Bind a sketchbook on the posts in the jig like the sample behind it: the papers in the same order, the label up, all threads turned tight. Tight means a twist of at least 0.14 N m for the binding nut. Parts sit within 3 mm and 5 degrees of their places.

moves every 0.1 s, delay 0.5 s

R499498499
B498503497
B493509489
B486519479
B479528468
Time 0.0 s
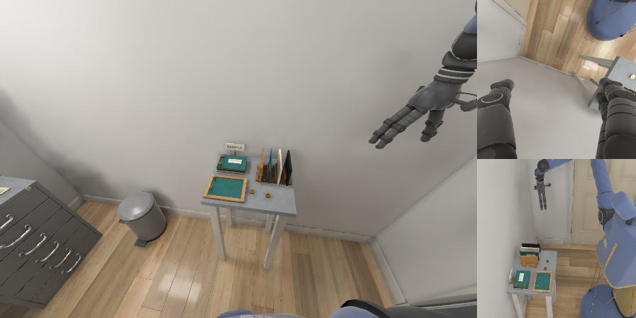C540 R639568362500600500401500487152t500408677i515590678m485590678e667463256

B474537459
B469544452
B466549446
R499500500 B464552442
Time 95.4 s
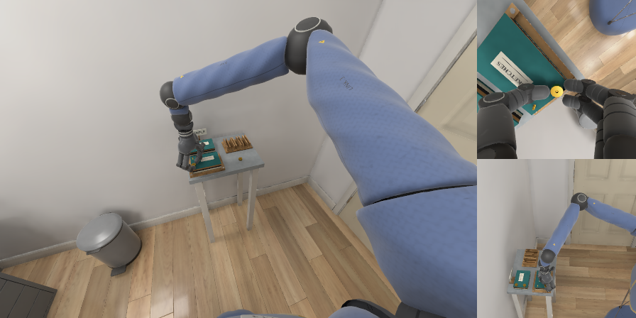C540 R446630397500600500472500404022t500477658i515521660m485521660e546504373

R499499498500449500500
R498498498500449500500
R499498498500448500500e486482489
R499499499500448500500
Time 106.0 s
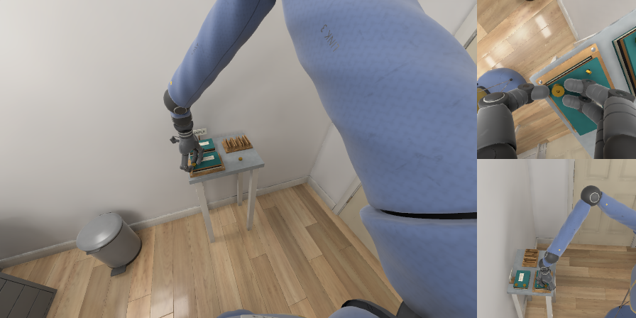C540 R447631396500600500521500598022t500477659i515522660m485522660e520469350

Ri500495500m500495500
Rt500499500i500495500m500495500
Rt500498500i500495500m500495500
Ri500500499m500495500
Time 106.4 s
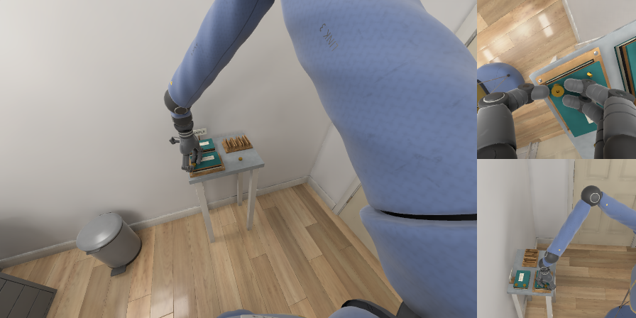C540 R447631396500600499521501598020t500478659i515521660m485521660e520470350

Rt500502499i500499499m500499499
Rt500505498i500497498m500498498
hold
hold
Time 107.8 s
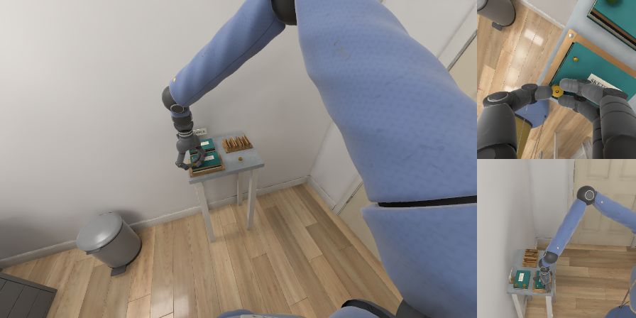C540 R446631396499600500585501553009t500482658i515514660m485513660e533482361

R500500499500552500500e507522511
R500500499500552500500
R500500499500551500500
R500500499499551500500
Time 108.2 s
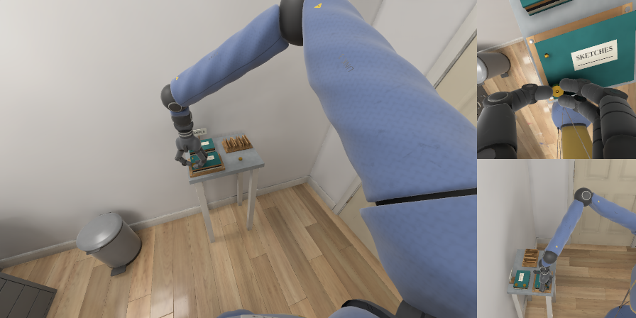C540 R446631397499600500595501469009t500482658i515514660m485513660e540491367

R501500499499549500500e503514505
R501500499500545500500
R501500498501543500500e503512504
R501500498500545500500
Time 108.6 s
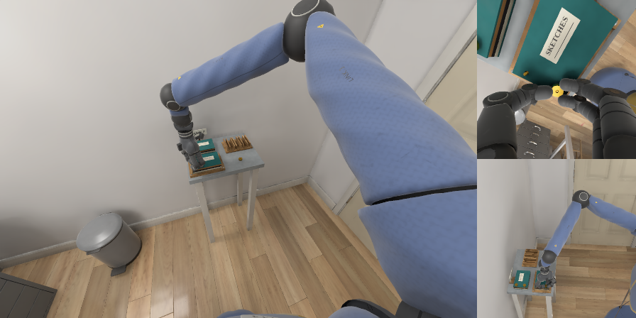C540 R446631397500600501555501416009t500482658i515514660m485513660e544500371

R501500498500547500500
R501500498500549500500
R501500498500549500500e504519506
R501500498500549500500
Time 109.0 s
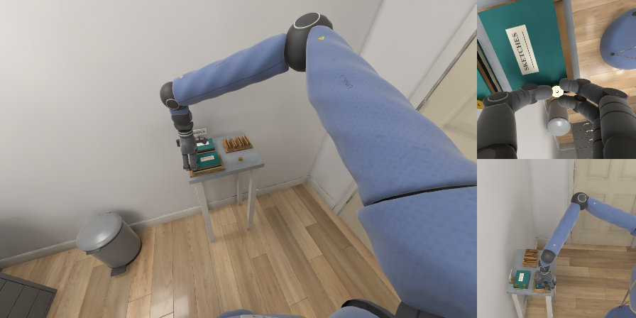C540 R447630397500600500480500402009t500482658i515514660m485514660e547505373

R500500497500549500500
R500500497500550500500e502517504
R500500498500550500500
R500500498500549500500
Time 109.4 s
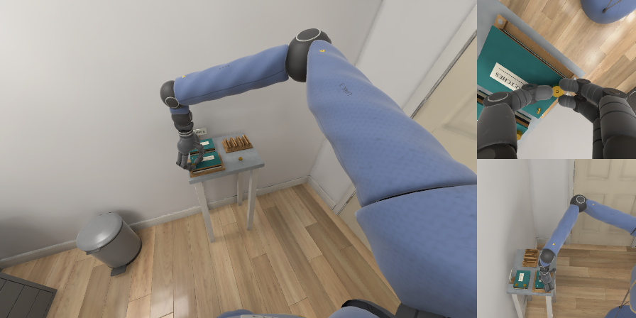C540 R447631397500600500420500440009t500483658i515514660m485514660e549513375

R500500498500548500500e501515503
R500500498500546500500
R499500498500545500500e498504501
R499500498500546500500e497498500
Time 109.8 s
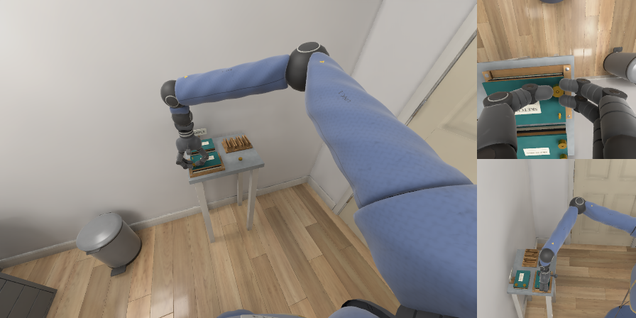C540 R447630397500600500400500501009t500483658i515514660m485515660e551519377

R499500499500548500500
R500501499500541500500e501511502
R501501499500523500500i500498499m500491496
hold
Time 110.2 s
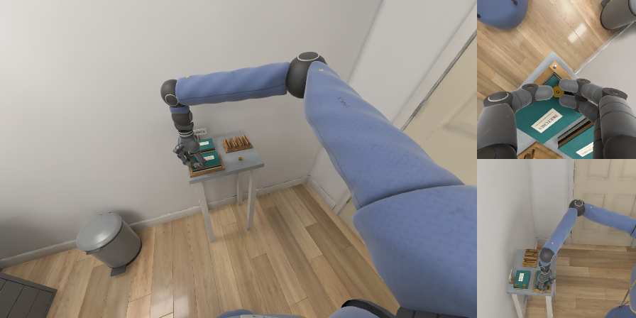C540 R447631396500600500429500571009t500483658i515513660m485516661e552524378

hold
Rt500503499
Rt500501500i500499500m500496499
Rt500499500i500501500m500501500
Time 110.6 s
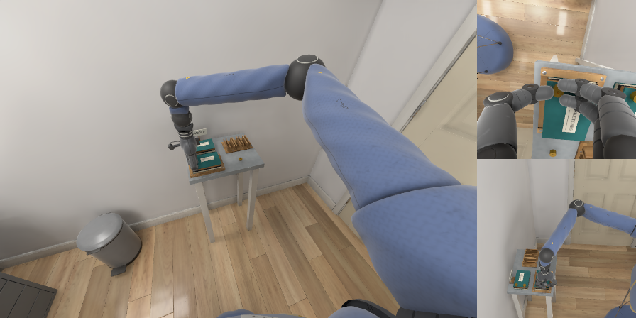C540 R446631396500600500469500595007t500484657i515511658m485516661e552525379

Rt500498500i500502500m500502500
Rt500496500i500504500m500503500
Rt500495501i500505501m500504500
R501500500500500500500i500509503m500505500
Rt500497501i500511504m500503499
Ri500512504m500501499
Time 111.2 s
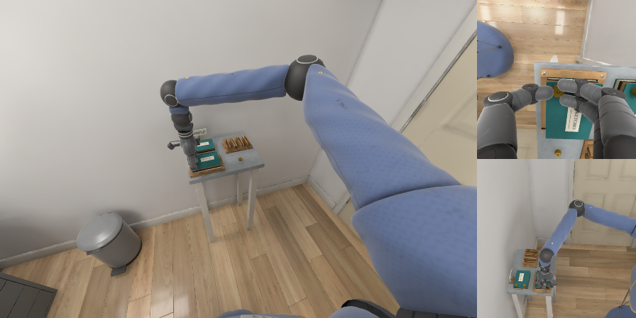C540 R446631396500600500469500595009t500483657i515511657m485517661e552525379

Ri500507502
R499498499500498500500i500501501
R498497499500484500500i500498500e495478495
R499497499500466500500e493469493
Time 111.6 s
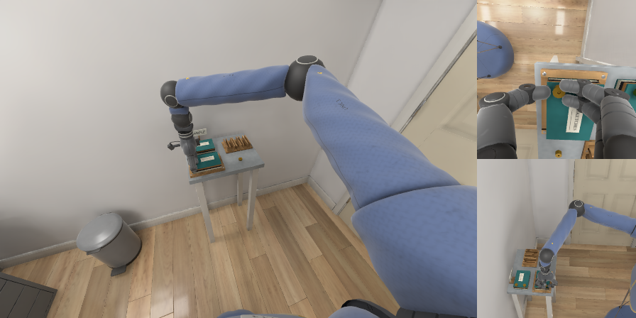C540 R447631396500600500470500595019t500478658i515518658m485522661e552526379

R500495499500456500500
R500497500500452500500i500499500
R500499500500450500500e494485496
R500499499500450500500
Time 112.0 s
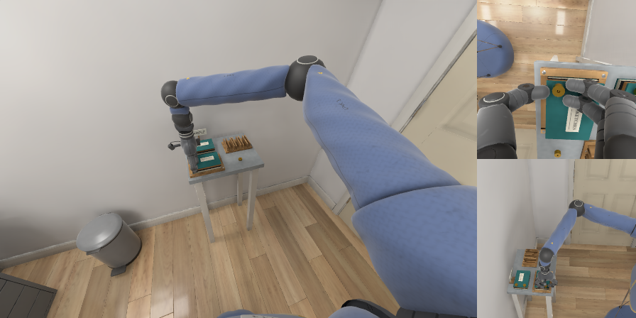C540 R447631396500600500461500592023t500477658i515523660m485522660e551522377

R499498499500450500500
R499499499500450500500e493484494
R499498500501450500500
R500498500501453500500
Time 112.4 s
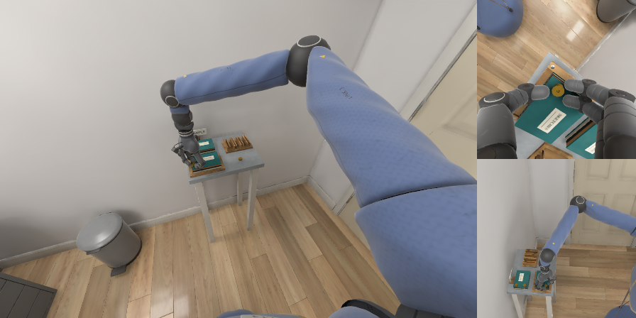C540 R447630396500600500407500536023t500477658i515522660m485522660e549513375

R500499500500456500500e495494498
R499499500500456499500
R499499500500454499500
R498498499500451500500
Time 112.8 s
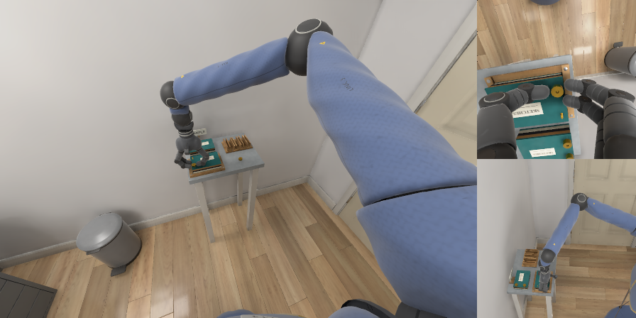C540 R447630396500600500404500472022t500477658i515522660m485522660e547504373

R499498499500449500500e491483492
R498498499500448500500
R498499499501448500500e488482490
R499499499500448500500
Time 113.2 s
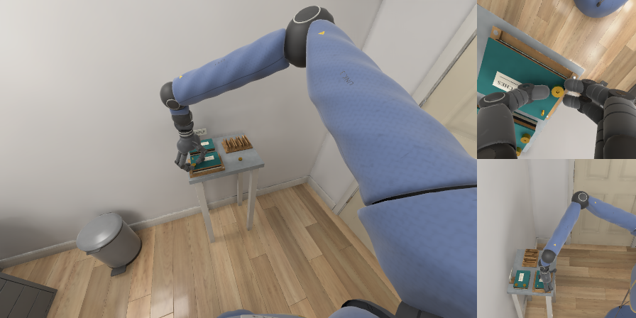C540 R447630397501600500443500418022t500477658i515522660m485522660e544500371

R499498499500448500500e487482489
R499499498500448500500
R499498498501447500500
R499499498500447500500e484482487
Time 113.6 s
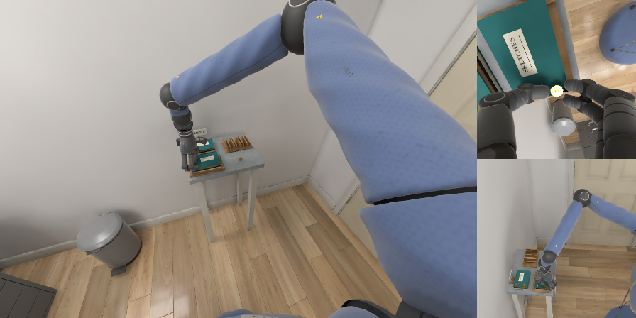C540 R446630397500600500516500401022t500477658i515522660m485522660e540491367

R499498499500448500500
R499498499500448500500
R499499498500447500500e482486486
R499500498500446500500
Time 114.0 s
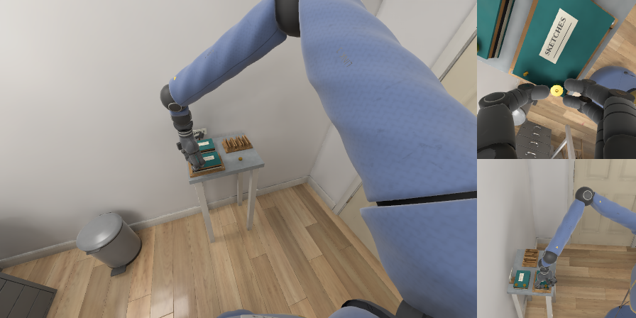C540 R446630397500600500581500442022t500477658i515522660m485522660e534483362

R500500498500445500500
R500500499500445500500e478487483
R500501499500458500500
R499504498500480500500e495504501
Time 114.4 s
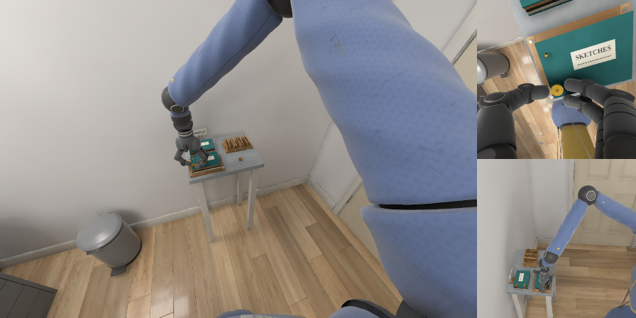C540 R446630397500600500599500517022t500477658i515522660m485522660e526475355

R499505499e504510509
R500503500
R500501499500500500500
R499501499
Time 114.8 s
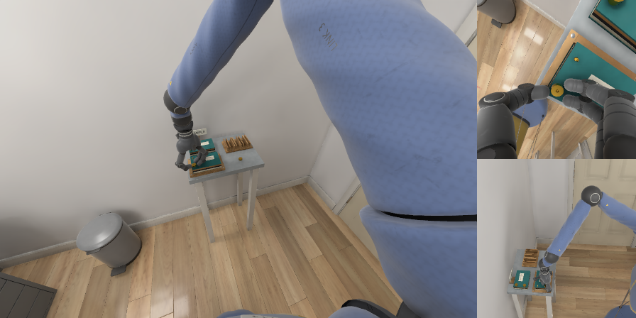C540 R447631396500600500560500580022t500477658i515522660m485522660e518468348

Ri500501501m500501501
Rt500504501i500496501m500496501
hold
Rt500504500i500496500m500496500
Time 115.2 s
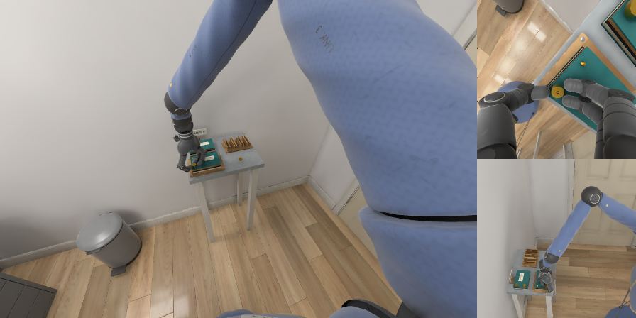C540 R446632396500600500556500583021t500477658i515521659m485521659e519470349

Rt500499500i500495500m500495500
hold
Ri500496500m500496500
Ri500501501m500496501
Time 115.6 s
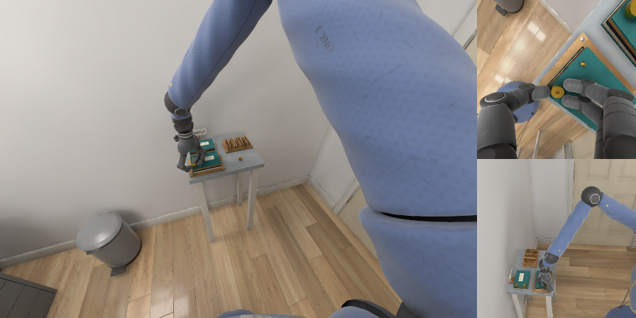C540 R446632397500600500556500583016t500480659i515519660m485519660e519470349

Rt500502499i500499500m500499500
Rt500507497i500495498m500496498
Rt500512494i500491496m500492496
R499501498500510500500t500512493i500490495m500491495e512513513
R498500499500527500500t500513494i500490496m500490496e533530531
R499500500500539501500e546546542
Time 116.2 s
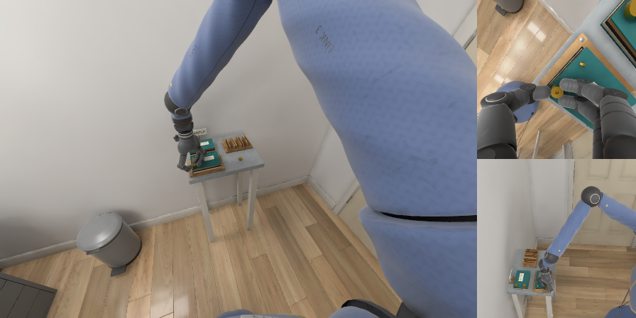C540 R447632397500600500556500583012t500480658i515515660m485514660e519470349

R500500500500543500500i500490496m500490496e542550539
R501500499500543500500
R500500499500543500500
R500500499500542500500
R500500499500539500500
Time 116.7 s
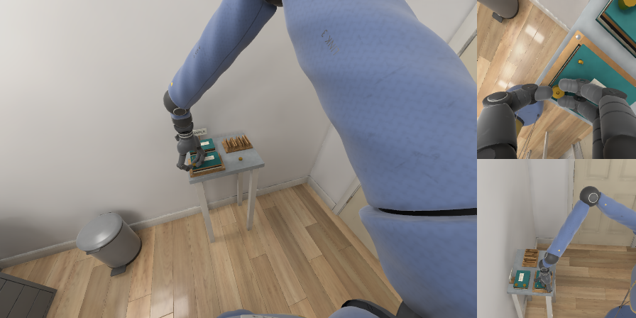C540 R446632397500600500575500566007t500483657i515513659m485512659e531480360

R501500499499534500500
R501500499499529500500
R500500499500523499500
R500500498500517499500
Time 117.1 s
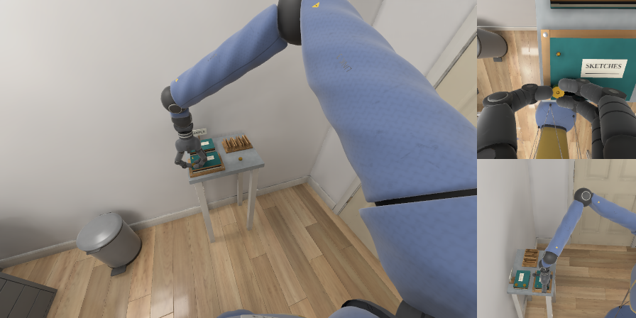C540 R446632397499600501600501503006t500483658i515512659m485511659e540491367

R500500497500511500500
hold
hold
Rt500509495i500495497m500492496
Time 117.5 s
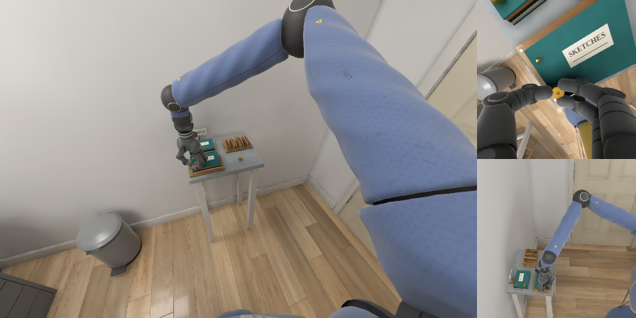C540 R446632397499600500594500465006t500483658i515510659m485512659e542497369

Rt500503498i500498499m500497499
Rt500499500i500501500m500501500
Rt500498500i500502500m500502500
Rt500497500i500504500m500503500
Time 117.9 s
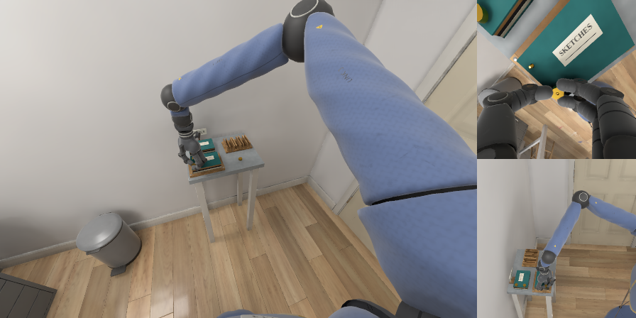C540 R446632397500600500588500453006t500483658i515509658m485513659e543498370

Rt500496500i500504500m500504500
Rt500494501i500511500m500508500
Rt500494502i500511501m500509501
R499500499i500511502m500508502
Ri500507502m500503502
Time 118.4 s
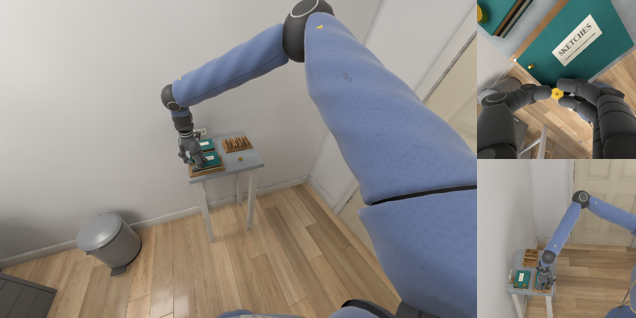C540 R446632397500600500588500453010t500480658i515511659m485514659e543498370

R499500499500497500500i500505501m500501501
R499499499500480500500e493492496
R499498499500462500500t500502500i500501500
R499497498501453500500t500506498i500497499m500498499
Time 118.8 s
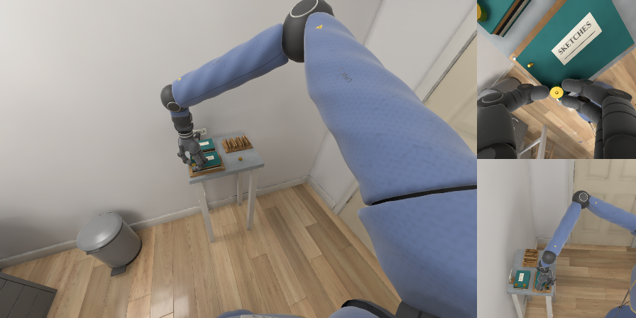C540 R446632397500600500588500453025t500475658i515522659m485523659e543498370

R500497498501451500500t500509497i500494498m500495498
R500498498500451500500t500509496i500492498m500493497
R499499499500451500500t500498501i500499501m500501501e485483489
R500501499500451500500t500495503i500501502m500503502
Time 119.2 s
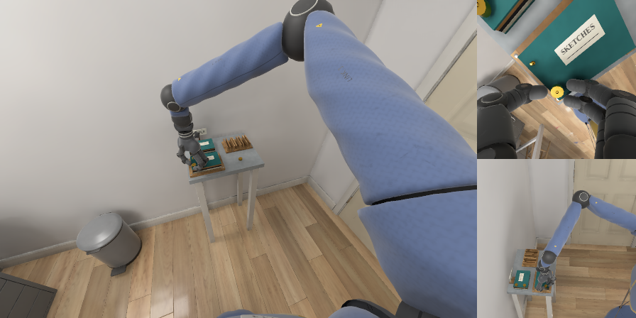C540 R446632397500600500596500471029t500473659i515526660m485523660e540494368

R500503499500454500500t500494503
R500502499500472500500t500498501
R500502499500490500500
hold
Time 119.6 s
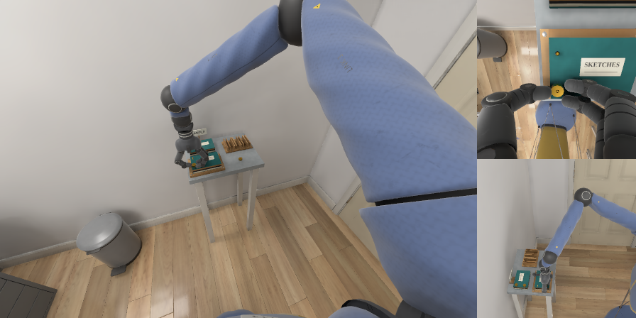C540 R446632396500600500586500551015t500481656i515520658m485518658e536486364

Rt500499501m500502501
Rt500504501i500497501m500497501
Rt500505501i500496501m500496501
hold
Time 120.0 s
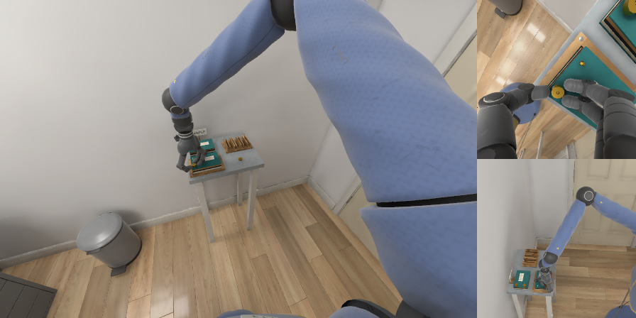C540 R446632396500600500557500582021t500477658i515522659m485520659e532482361

Rt500499500i500496500m500496500
Ri500495500m500496500
Rm500496500
Ri500496501m500496501
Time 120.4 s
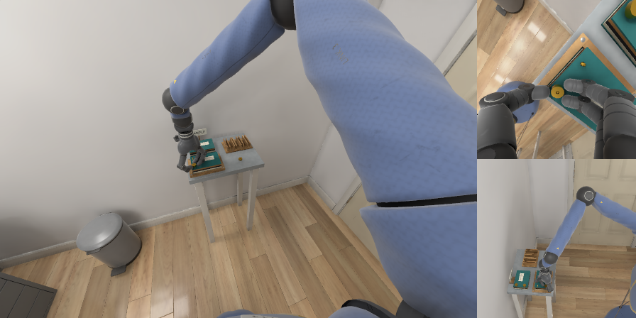C540 R446632397500600500556500583017t500480659i515519660m485519659e532482361

Ri500496501m500496501
Rt500500501i500501501m500501501
Rt500506498i500498499m500498499
Rt500511495i500494497m500494497
Rt500513493i500490495m500490495
R499501498500504500500
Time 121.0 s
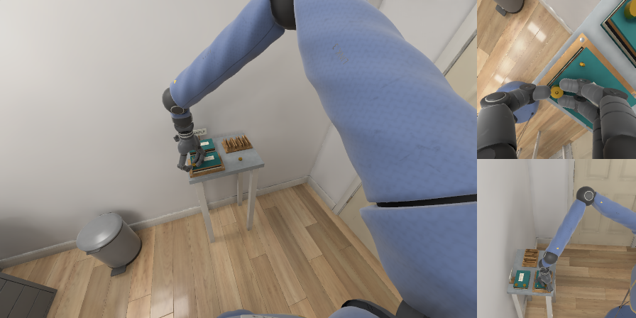C540 R446632397500600500556500583011t500479658i515513660m485512660e532481361

R499501499500518500500t500512494i500490496m500490496e512522514
R499500499500534500500
R499499499500542500500t500512494
R499500499500543500500m500490495
R499500499500543500500
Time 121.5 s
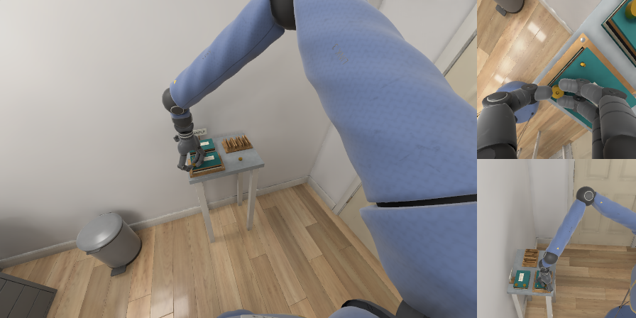C540 R446632396500600500558500582007t500482657i515512659m485512659e532482361

R499500499500543500500
R499500499500541500500
R500500499500537500500
R500500499500531500500
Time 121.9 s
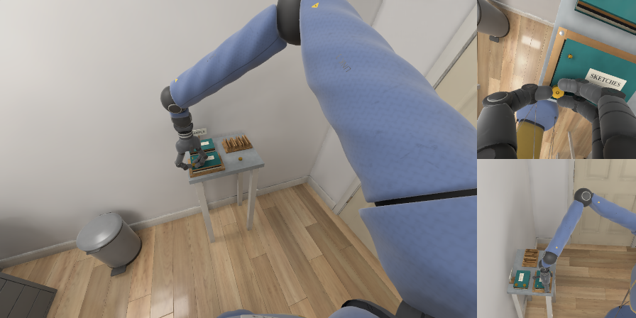C540 R446632396500600500594500533006t500483658i515511659m485512659e539490366

R500500499500526500500
R500500498500520500500
R500500498500514500500
R499500498500508500500
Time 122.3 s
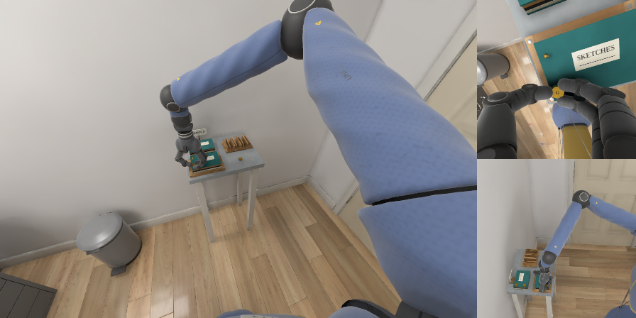C540 R446632397500600500599500483006t500482658i515511659m485512659e542498370

hold
R499500497
hold
Rt500509495i500497497m500491496
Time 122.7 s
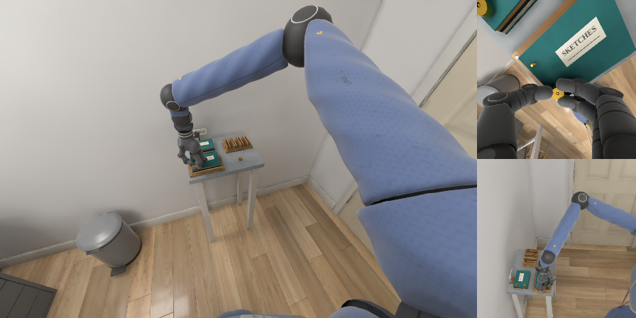C540 R446632397500600500589500454005t500483657i515508658m485513659e544502372

Rt500503499i500499499m500497499
Rt500499500i500501500m500501500
Rt500498500i500502500m500502500
Rt500497500i500504500m500503500
Rt500496500i500505500m500504500
Rt500493502i500514501m500507501
Rt500493503i500515502m500507502
Rt500494503i500513502m500507502
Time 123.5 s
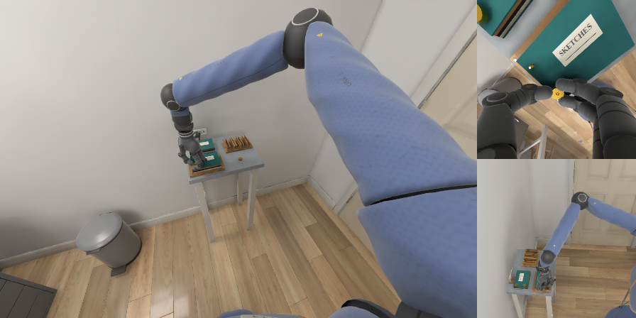C540 R446632397500600499588500453008t500481657i515508658m485515659e544502372

Rt500495502i500509501
R499500499501497500500i500506501m500504501
R499499499501480500500i500503501e494491496
R500497499500461500500t500502501i500498501m500500501
R500497499500452499500t500504500i500496500m500498500
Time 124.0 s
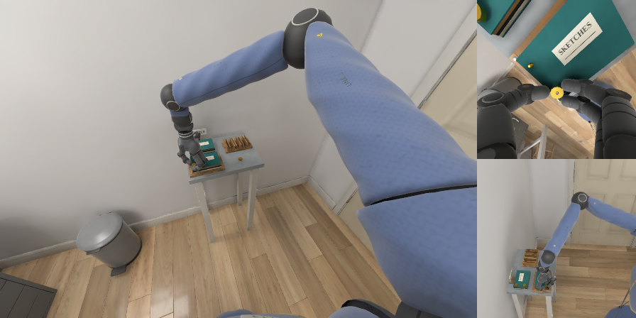C540 R446632397500600500588500452023t500476658i515522659m485521659e544502372

R499498498500451500500i500495500
R499498498500451500500t500502498i500499499
R500498499500451500500t500504498i500498499m500496499e488482490
R500501498500451500500t500499500i500499500m500499500
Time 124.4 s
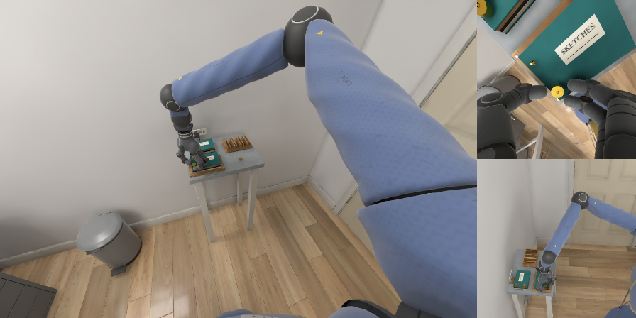C540 R446631397500600500598500480031t500473659i515527660m485524660e543498370

R499503498500455500500t500502499i500497499m500497499
R500503499500472500500t500499501i500499501m500501501
R499502500500490500500m500502501
R499501500m500504502
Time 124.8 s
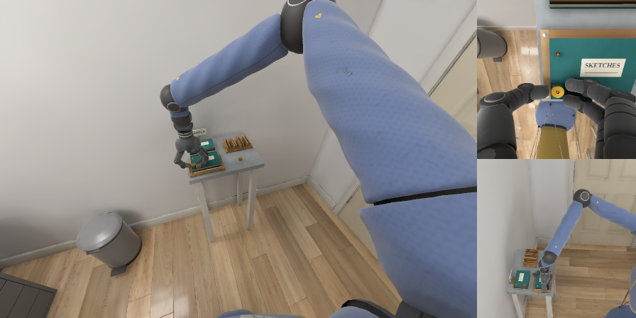C540 R446631396500600500590500543023t500477658i515524660m485522660e538490366

Rt500499501
Rt500503501i500497502m500498502
Rt500504501i500496501m500497501
Rt500504501i500496501m500496501
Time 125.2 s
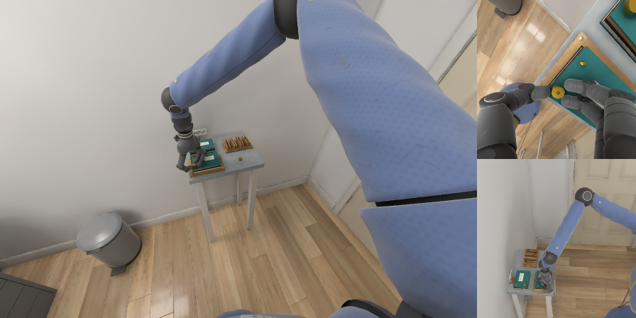C540 R446632396500600500557500582020t500478658i515521659m485519659e535485363

Rt500499500i500502500m500495500
hold
Rm500496500
Rm500496501
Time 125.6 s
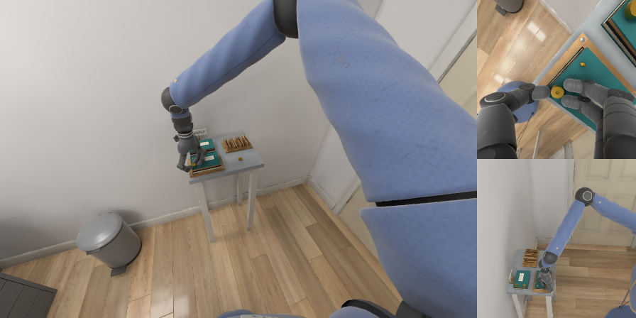C540 R446632397500600500556500583016t500480659i515519660m485519660e535485363

Rm500496501
Rt500504498i500497499m500498499
Rt500510495i500493497m500495497
R499501498500503500500t500514493i500489495m500492495
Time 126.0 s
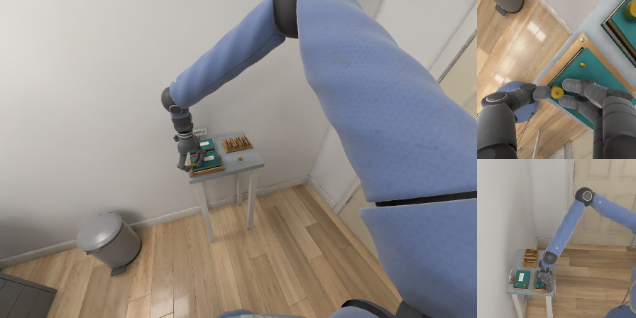C540 R446632397500600500556500583014t500479658i515520659m485513659e535485363

R499500499500518500500t500512494i500492497
R499500500500534501500t500511495m500490497
R499500500500542501500t500510496i500495499m500491497
R499499500500543500500t500510495m500491497e508518510
R500500500500543500500t500511494i500494498m500492496
R500500499500543500500
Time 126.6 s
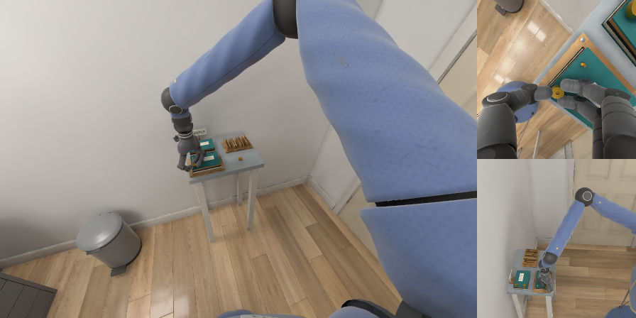C540 R446632396500600500564500577007t500483657i515514657m485513658e535487364

R501500498500541500500t500513493i500495498m500488495
R500500498500537500500
R500501499501532500500e504514506
R500501499501526500500
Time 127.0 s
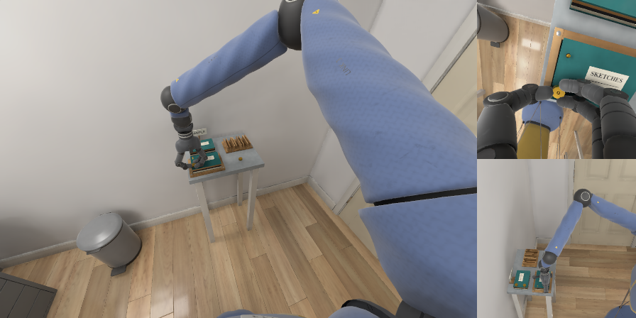C540 R446632397500600500594500533006t500483658i515512657m485512659e540493368

R500500498500520500500
R500501498500515500500
hold
hold
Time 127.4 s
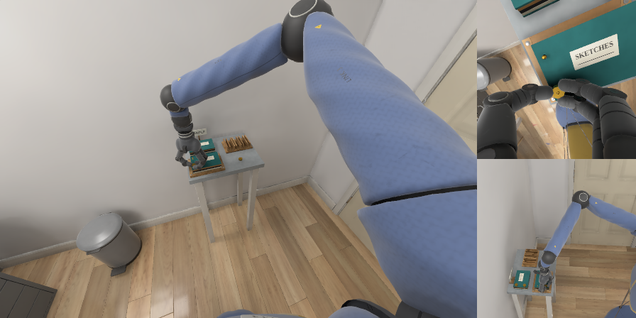C540 R446632397500600500596500473006t500483658i515512657m485512659e543500371

hold
Rt500506497i500499499m500493498
Rt500499500i500499500m500499500
Rt500498500i500502500m500501500
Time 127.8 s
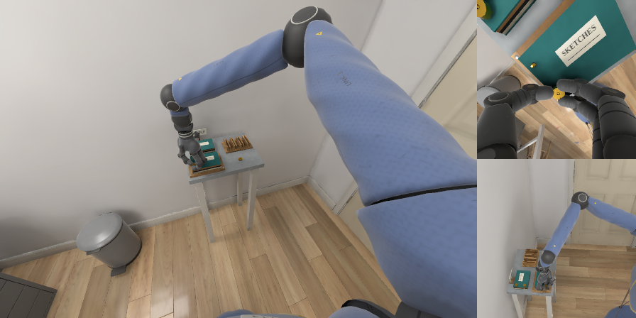C540 R446632397500600500589500454005t500484657i515509657m485514659e544502372

Rt500498500i500503500m500502500
Rt500497500i500505500m500504501
Rt500493501i500512502m500509501
R499500497500501500500t500491502i500516503m500510502
Rt500492502i500515503m500510502
